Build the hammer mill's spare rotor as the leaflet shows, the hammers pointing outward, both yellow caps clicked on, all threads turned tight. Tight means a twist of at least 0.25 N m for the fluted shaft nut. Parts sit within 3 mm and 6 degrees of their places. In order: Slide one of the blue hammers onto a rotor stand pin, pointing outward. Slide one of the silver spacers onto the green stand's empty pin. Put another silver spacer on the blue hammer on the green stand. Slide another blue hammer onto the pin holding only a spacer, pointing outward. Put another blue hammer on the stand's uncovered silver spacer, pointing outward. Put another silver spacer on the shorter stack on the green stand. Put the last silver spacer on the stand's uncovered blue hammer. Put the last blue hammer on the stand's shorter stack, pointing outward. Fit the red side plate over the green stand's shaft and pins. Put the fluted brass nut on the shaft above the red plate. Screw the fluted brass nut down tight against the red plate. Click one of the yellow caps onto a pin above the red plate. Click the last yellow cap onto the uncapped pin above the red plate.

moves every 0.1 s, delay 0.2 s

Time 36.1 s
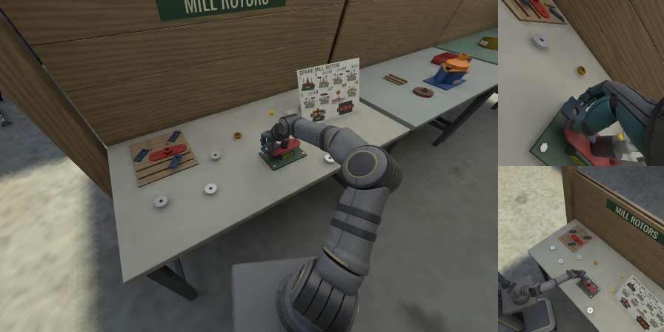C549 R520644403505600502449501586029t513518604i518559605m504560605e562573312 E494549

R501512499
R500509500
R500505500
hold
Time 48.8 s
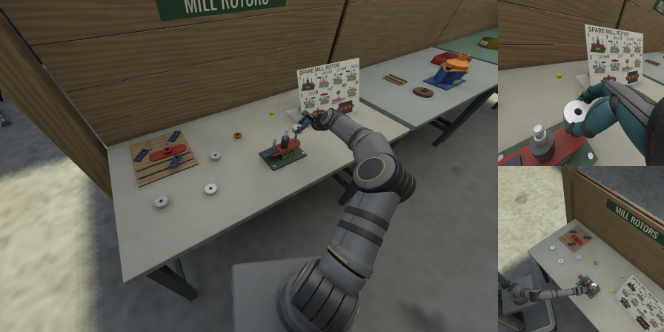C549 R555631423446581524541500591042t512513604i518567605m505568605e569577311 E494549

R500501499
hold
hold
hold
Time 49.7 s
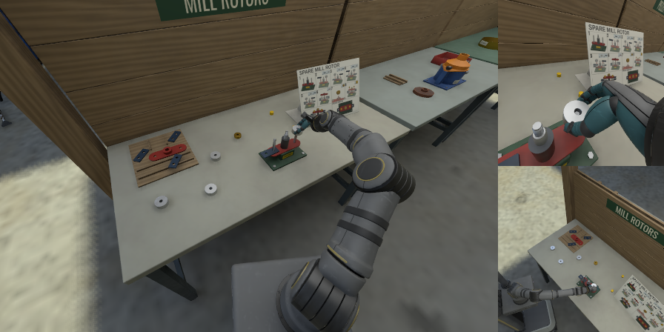C549 R555632423447581524541500591042t513512605i517567605m504568606e569578311 E494549

R500523499
R500523499
R500523499
R500519500
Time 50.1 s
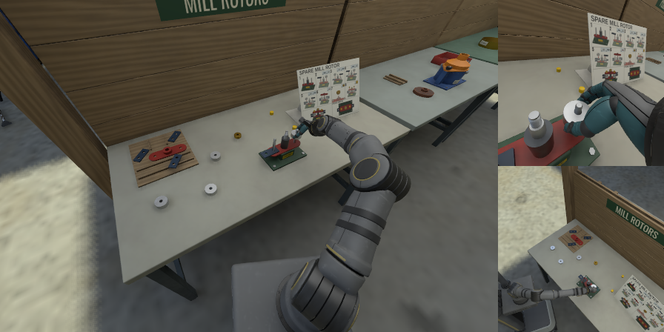C549 R555639423448583522541500591042t514512605i517567605m504568606e569580312 E494549

R500515499
R500509499
R500504499
hold
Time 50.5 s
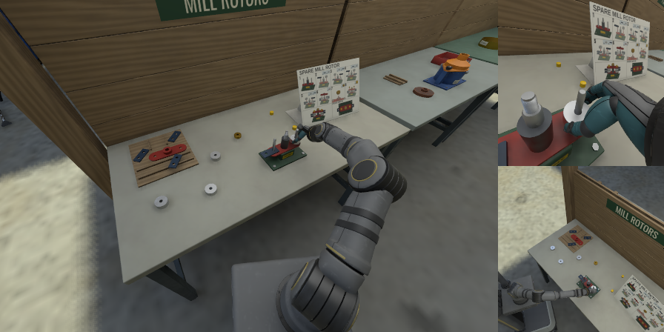C549 R554646423449583522541501591042t514512605i517567605m504568606e570583314 E494549

hold
hold
R500500500t500519496i499488498m500493498
Rt500501500i500499500m500499500
Rt500499500i500501500m500501500
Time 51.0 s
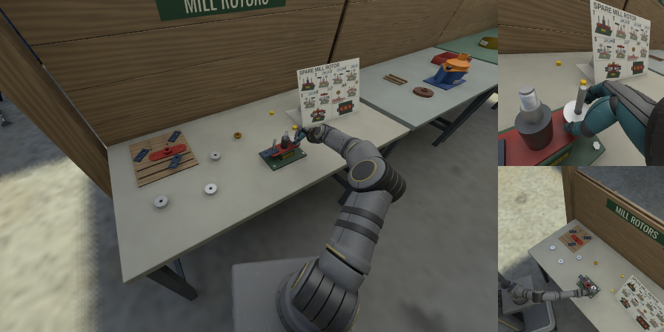C549 R554648423449583522541500591042t514512605i517567605m504568606e570583314 E494549

Rt500499500i500501500m500502500
Rt500499500i500502500m500502500
Rt500498500i500502500m500503500
Rt500491499i500509500m500507500
Rt500493500
Rt500495500i500505500m500503500
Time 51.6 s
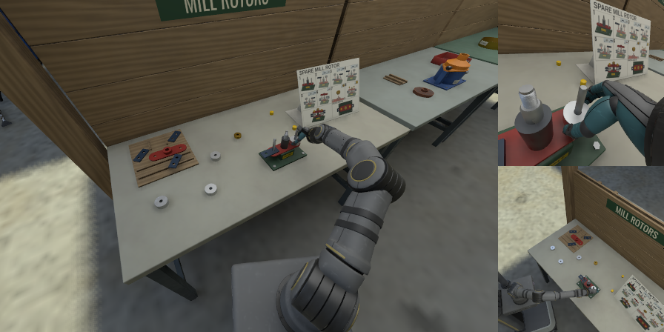C549 R554648423449583522540500591049t513509605i518570605m504571606e570583314 E494549

Rt499500500i500499500m500499500
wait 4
R502496499t500499500i500501500m500501500
R505491497
R509482495
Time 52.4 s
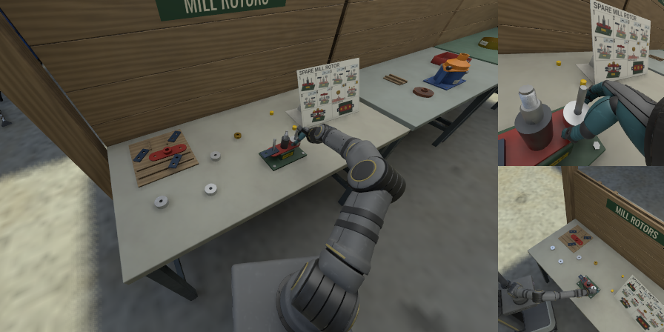C549 R554648423449583522541500591058t512504604i518575605m504575606e570583314 E494549

R511473494500499499500e506490489
R505462494499496497500e502486489
R493454494498493494500e494482492
R473448495497487489500e483478497
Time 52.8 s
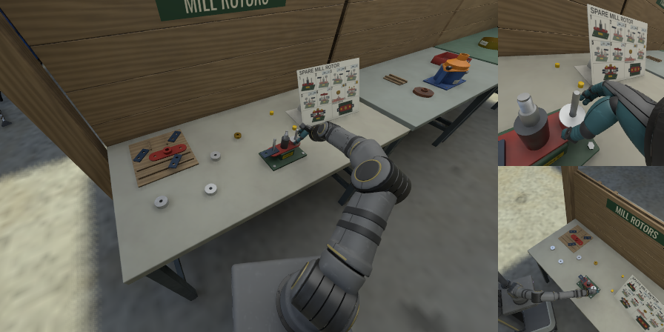C549 R557643422449583522540500592060t512503604i518576605m504575606e571581312 E494549

R454448495496482485500
R439453495496477481500
R431460494496475478500
R427470493498473476500
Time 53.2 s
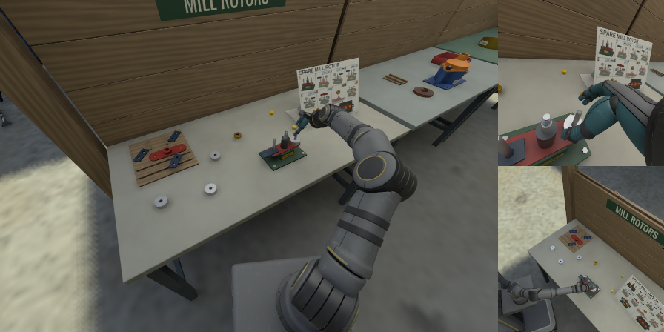C549 R550627420456589514528499596060t512503604i518576605m504576606e567574310 E494549

R425479492499473476500
R424488490501472476500
R424494488503472476500
R423501486506472476500
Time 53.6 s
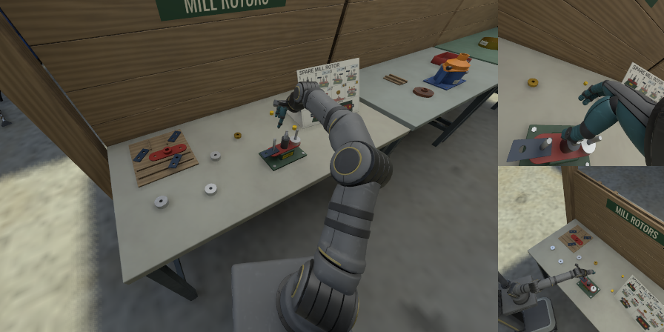C549 R527616417479598501498499600060t512503604i518576605m504576606e554570313 E494549

R424508485508472477500e466498503
R424515484510472478500e468500502
R425521483511472478500e469502501
R427528482513472480500
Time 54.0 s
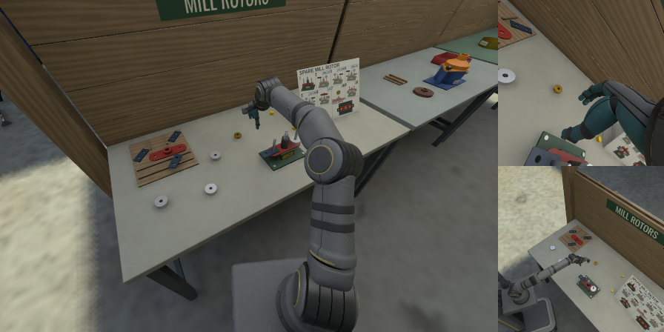C549 R502615413507600504465499594060t512503604i518576605m504576606e541569315 E494549

R430535481514473481500
R434544481514474483500
R439550482514476485500
R448554485513479488500
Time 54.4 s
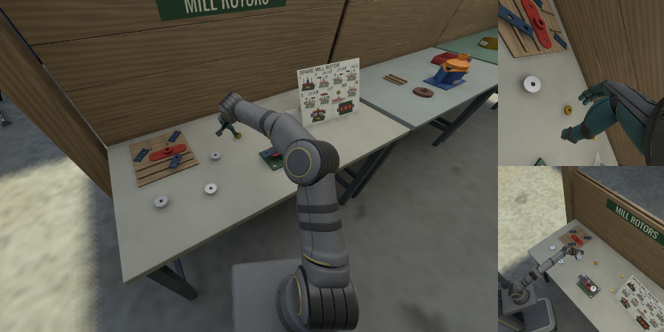C549 R477624407527593524436499577060t512503604i518576605m504576606e530569315 E494549

R459554488512483491500
R473548493508488494500
R485538497505492497500
R495523501
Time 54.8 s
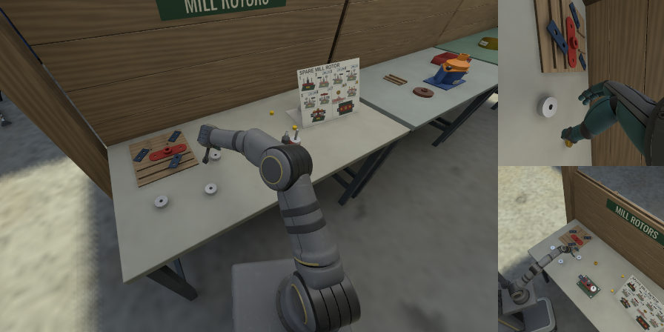C549 R459641403533583546419500558060t512503604i518576605m504576606e518574315 E494549

R500512503
R502504502
hold
R502500501
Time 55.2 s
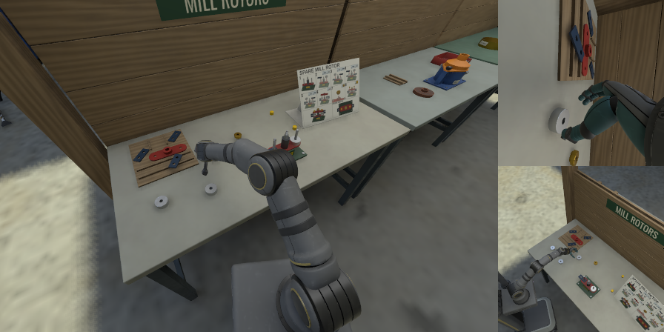C549 R454651402532580552415500552060t512503604i518576605m504576606e512578316 E494549

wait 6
R501499500
hold
hold
R502501502
R503505504
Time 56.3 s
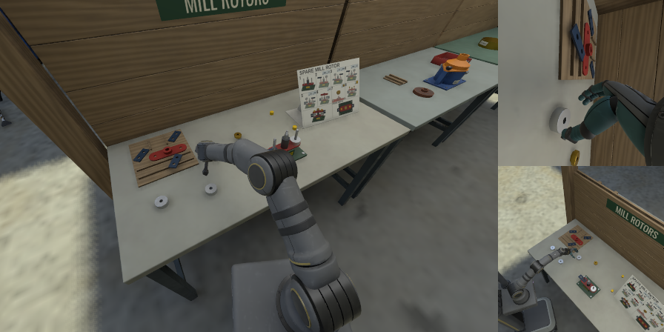C549 R455652403532580551415500552060t512503604i518576605m504576606e512578316 E494549

R505510508
R507514511
R508516513
R508516512
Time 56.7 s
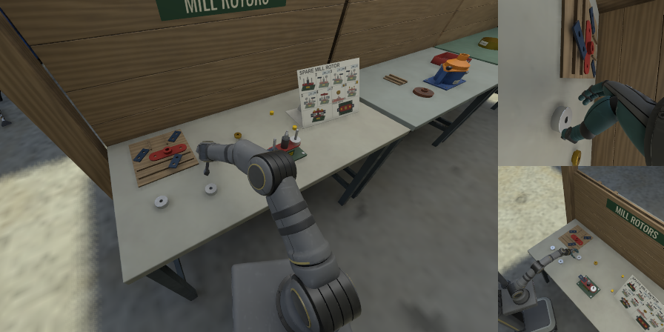C549 R456654405532580551415500552060t512503604i518576605m504576606e512579317 E494549

R507515511
R506513509e502513507
R505510507
R504506505
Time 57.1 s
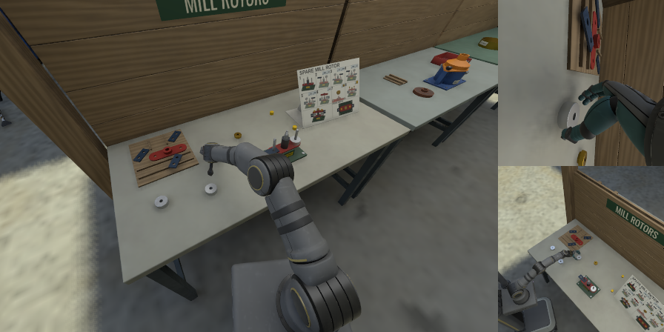C549 R458660408532580551415500552060t512503604i518576605m504576606e512584319 E494549

hold
hold
R501500500
hold
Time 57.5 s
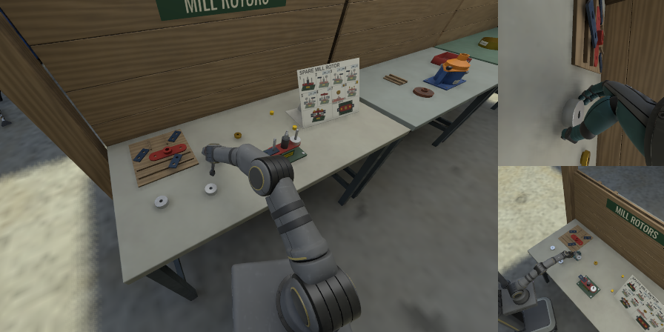C549 R459662410532580551415500552060t512503604i518576605m504576606e513587321 E494549

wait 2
Rt500503500i500498500m500497500
Rt500506500i500495500m500495500
hold
Rt500505500i500495500m500495500
Rt500505500i500495500m500495500
Rt500505500i500495500m500495500
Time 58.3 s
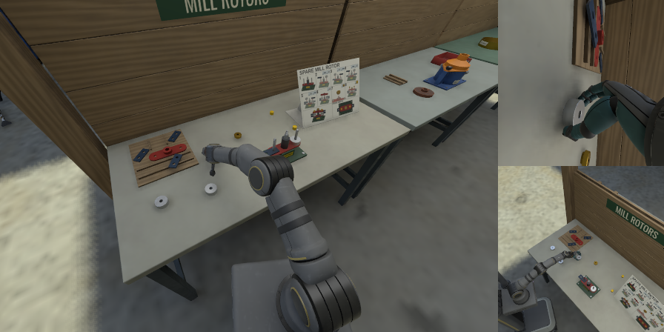C549 R459662410532580551415500552051t512508604i518572605m504571606e513587321 E494549

Rt500499500i500495500m500494499
Rt501507500m500498499
Rt502521496i500488498m500494498
Rt503535491i500482496m500491498
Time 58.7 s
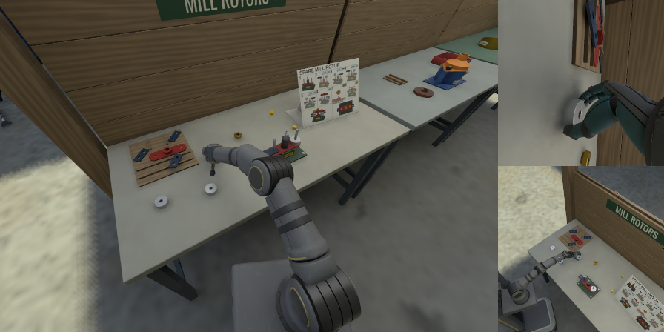C549 R459662410532580551415500552046t512508604i518567605m504567606e513587321 E494549

Rt503536489i499479495m500489497
Rt503536489i499476495m500486497
Ri499476494
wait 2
R501496500
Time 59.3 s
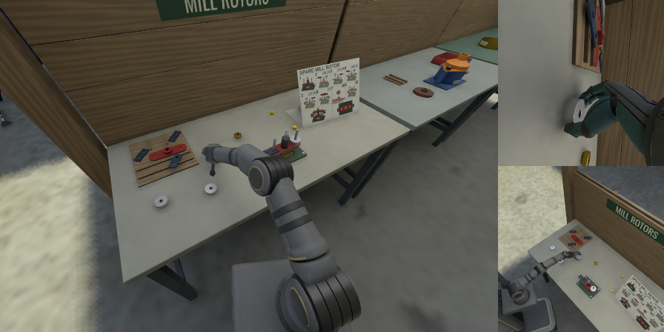C549 R459662410532580551415500552042t513512604i518567605m503566605e513587321 E494549

R501492500
R503485500
R507480500500502500500
R519474500501504500500
R531471500500507500500
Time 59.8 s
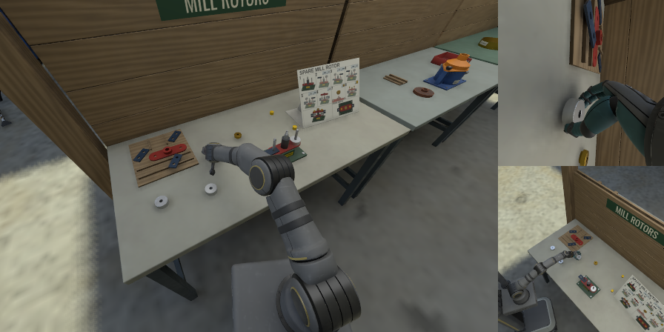C549 R459660410532580551415500552042t513512604i518567605m503566605e513586321 E494549

R548468501500509500500
R559468500500512500500
R568468500500514500500
R570468499500515500500
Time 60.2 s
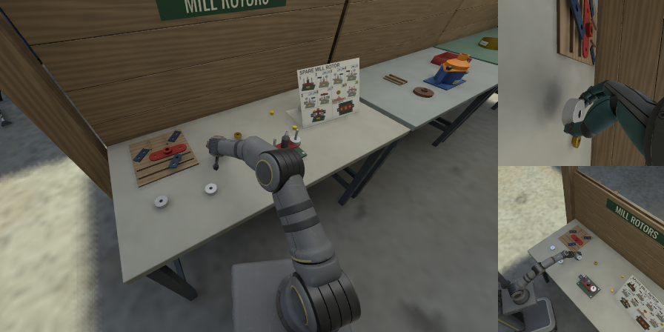C549 R468651410535580550418500558042t513512604i518567605m503566605e518578318 E494549

R571468498500515500500e528471481
R571468497500515499500e527474481
R571468496500515499500
R569469496500514499500
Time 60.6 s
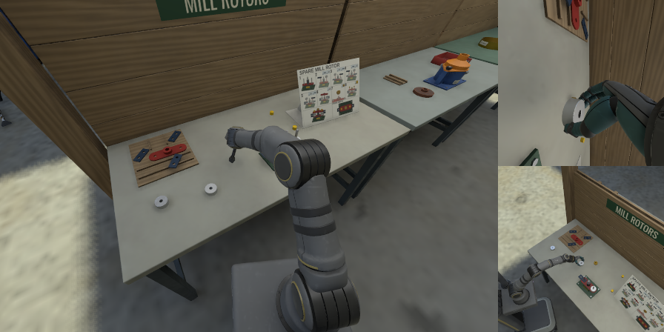C549 R491640410542579544429499570042t513512604i518567605m503566605e527566312 E494549

R564472496500513500500
R557477496500512500500
R544485497500510500500
R530493497500507499500
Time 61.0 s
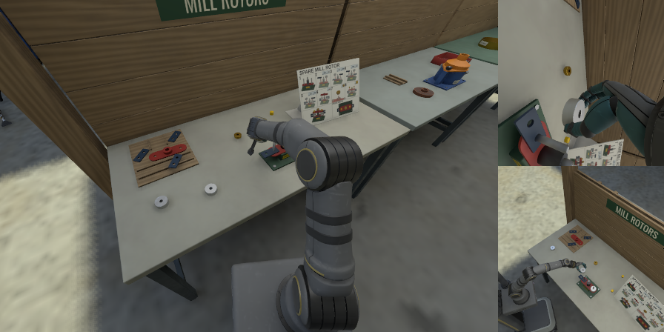C549 R515630409549579536441500581042t513512604i518567605m503566605e535559305 E494549

R516499499
R507502500
hold
R501501500
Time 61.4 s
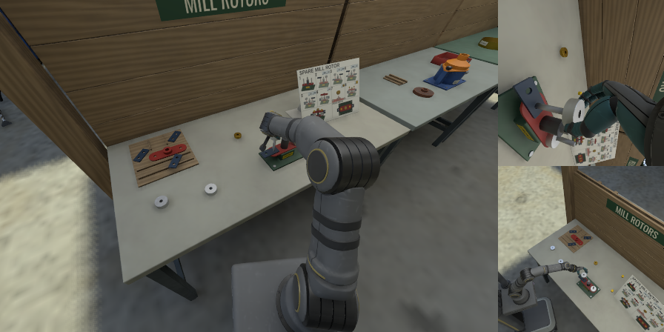C549 R527626407553579531449500586042t513512604i518567605m503566605e537557302 E494549

Rt502536488
hold
hold
hold
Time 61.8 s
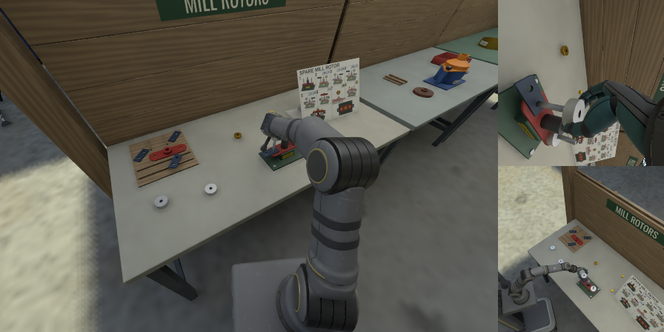C549 R528627407553579531450500586042t513512604i518567605m503566605e537557302 E494549

R500500500
hold
hold
R500500500
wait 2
R500500500500500501500
R499501500
